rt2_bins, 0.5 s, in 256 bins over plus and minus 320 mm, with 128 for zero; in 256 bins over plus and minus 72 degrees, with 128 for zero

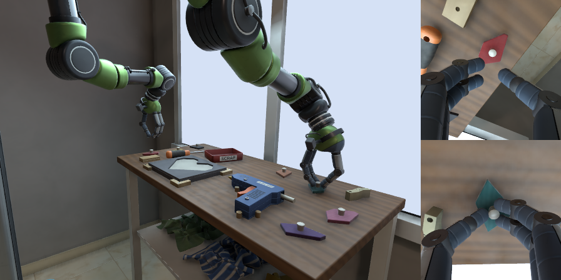R 589 -241 28, 0 3 -100, -10 99 3, 7, tips 0 -11 145, 12 12 146, -12 12 146. L 407 393 88, 1 -3 -100, -43 90 -3, 17, tips 0 18 145, 12 -16 146, -12 -16 146. Base. Camera -35 -546 261, 62 76 -19, 78 -63 1

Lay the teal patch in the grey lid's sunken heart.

0 109 159 149 127 127 164 247 128 128 128 128 128 128 128 128 128 128 128 128 128 128 128 222 128 128 128 128 128 128 128 128 128 128 128 128
